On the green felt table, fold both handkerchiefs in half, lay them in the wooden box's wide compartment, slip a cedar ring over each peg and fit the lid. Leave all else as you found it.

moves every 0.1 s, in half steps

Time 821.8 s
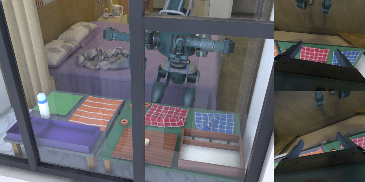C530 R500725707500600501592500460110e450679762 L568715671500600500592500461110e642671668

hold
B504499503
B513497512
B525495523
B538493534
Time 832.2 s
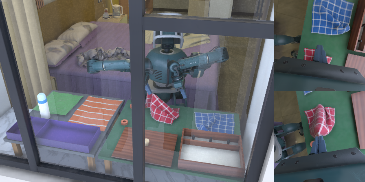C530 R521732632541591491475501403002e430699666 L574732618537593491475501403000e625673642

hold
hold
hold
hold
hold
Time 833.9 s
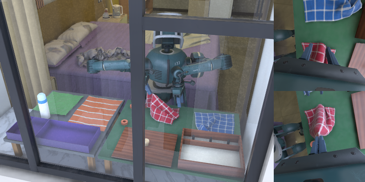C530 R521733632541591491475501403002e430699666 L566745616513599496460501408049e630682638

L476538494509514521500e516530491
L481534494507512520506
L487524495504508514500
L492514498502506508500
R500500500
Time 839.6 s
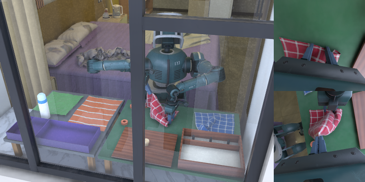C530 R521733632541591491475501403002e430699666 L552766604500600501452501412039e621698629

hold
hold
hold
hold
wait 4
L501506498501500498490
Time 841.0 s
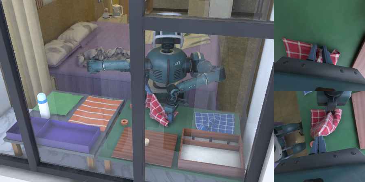C530 R521733632541591491475501403002e430699666 L552766604500600501452501412015e621698629

L503506504501500498490
L504506502500500500494
L503506504502500501495
L504506505
hold
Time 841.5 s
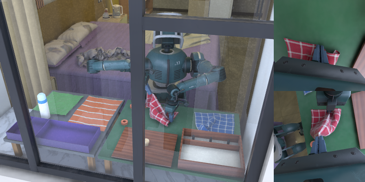C530 R521733632541591491475501403002e430699666 L552766605500600501452501412002e621698629

hold
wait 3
L509498505499498497500
L515486506
L524462506497494494500
L532442508496492491500
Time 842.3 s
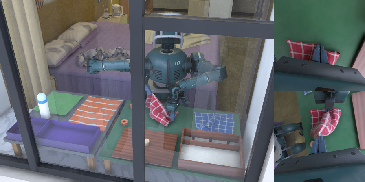C530 R521733632541591491475501403002e430699666 L555762606502600500454501411002e623695631

L543428512494488490500
L549424518493486487500e529448527
L553422524493484485500e524444531
L552424531493482483500e523446533
L548432533495484484500e518454530
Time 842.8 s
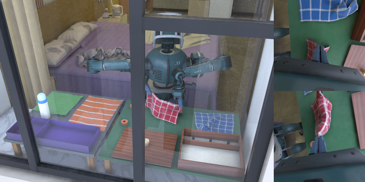C530 R521733632541591491475501403002e430699666 L568742611515599495467500406002e630682638

L539444533497486485500e512460527
L525462525497488489500
L514476517499492493500
L507490508
hold
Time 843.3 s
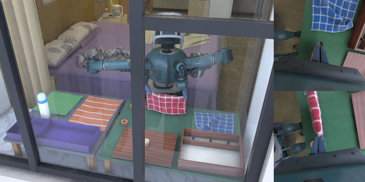C530 R521733632541591491475501403002e430699666 L574733617524597495475501403002e632675643

hold
hold
hold
L500500500498500499500
hold
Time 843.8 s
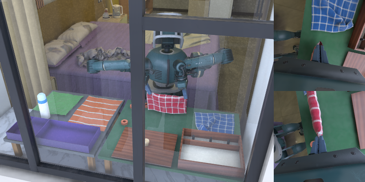C530 R521733632541591491475501403002e430699666 L574733617524597494475500403002e632675643

hold
hold
hold
hold
hold
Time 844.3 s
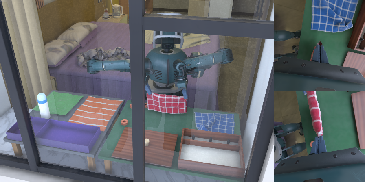C530 R521733632541591491475501403002e430699666 L574733617524597494475500403002e632675643

hold
R498510492 L498510492
R495522479 L494522481
R491540463497500501500 L490542465
R488556448 L487558449
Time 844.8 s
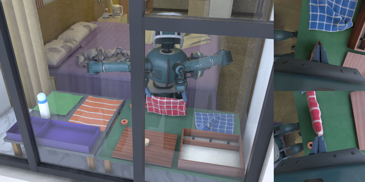C530 R520737627541591490475501403002e430701665 L573737613524597494475500403002e630678640

R484566437 L483566439
R483566431 L482568433499500502500e467538473
R481562430 L482562433e465536476
R482556433497502501500 L482556433e462536477
R484552434 L484552434
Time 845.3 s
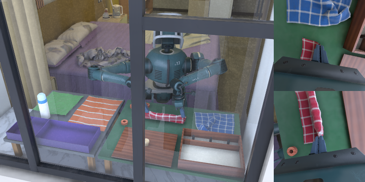C530 R515754610541591490475500403002e432708660 L569754596524597494475500403002e621688633

R483548439 L483548439
R487536452500500500500 L487536452
R493520471500500500518 L493522471499500502518
R498508487 L496510486
hold
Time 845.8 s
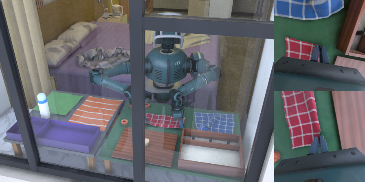C530 R512763599541591490475500403013e435712656 L566763585523597494475500403012e614696629

hold
hold
hold
R500488500 L500488500
R501474498 L500476500
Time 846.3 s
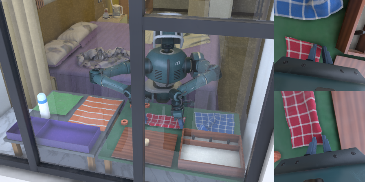C530 R512761599541591489475500403020e435712656 L566761585523597494475500403020e614696629

R511452497e508478493 L507456499
R527440497500500500503e518468485 L519444499499500497503
R560458499500498500500e535476465 L550458500
R588488498500496500503e550484450 L580482503500502496504
R602506497500496500500e559486446 L597500503498502495500
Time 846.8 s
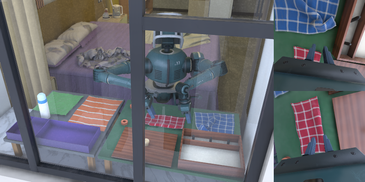C530 R527752598541591490477500403026e442706649 L579752585525596493474500403026e623690632

R602508497501496498503 L597506505498500495503
R602508497 L596508504498500495500e569494524
R602508497500496500500 L597506503499500493503e565494527
R604508498 L597506505499500493500e566500529
R604508498498496499505 L599508506498500495503e567504532
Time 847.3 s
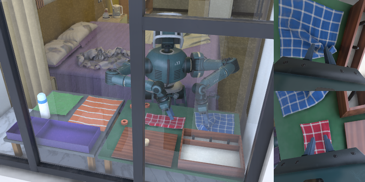C530 R555755597541591492480500402033e462704635 L605754587530595491474499403035e642689639

R604508498499496497500 L597508505498502495500e563506535
R602508497501496498503 L596508504498500495500e559506534
R602508497 L597508503498500495500e556510535
R599508497500498500500 L596508504498500495505e552510538
R592508498498496499500 L588508505500500496500e544510536
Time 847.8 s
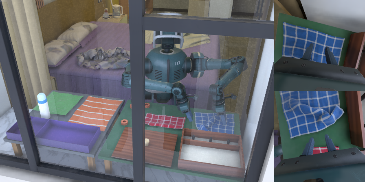C530 R583757596541591493483500401037e487704628 L631757588534593490474499404040e658691649

R583506498498496499503 L575504505500500496500
R560504499 L554502502
R535502499 L531502501499500497500
R514502499 L513502500
R504500500
